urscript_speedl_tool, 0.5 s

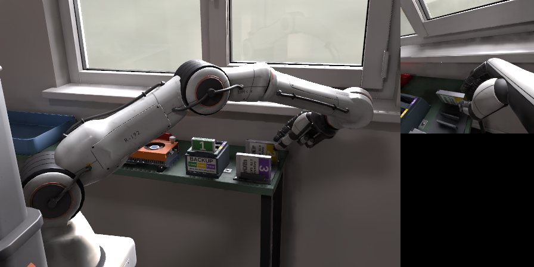R 226 469 1153, -67 70 25, 35 0 94, 23, tips 22 44 176, 34 88 178, 9 89 178, -14 57 94, -30 55 84. Base. Camera 546, -1 35 94, 100 4 0

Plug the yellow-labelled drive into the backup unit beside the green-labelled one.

speedl(in_tool([0.006, 0.001, 0.035, 0.02, -0.02, 0.01]), a=5)
rq_move(229)
set_thumb([0.000, 0.021, -0.006])
set_index([-0.002, -0.008, -0.002])
set_middle([0.000, -0.013, -0.004])
set_ring([0.000, 0.000, -0.004])
set_little([-0.001, 0.000, -0.003])
set_base([0.000, 0.000, 0.000])
